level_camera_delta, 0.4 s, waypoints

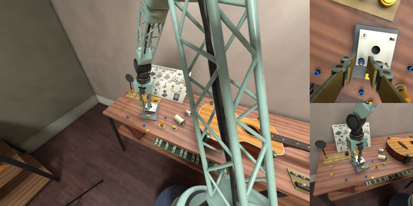R -73 577 596, 0 100 0, 98 0 -20, 32. Base. Head -5 42. Camera 653, 0 67 74, 100 0 0

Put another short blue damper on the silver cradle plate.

R483468495500500500499 B500500500
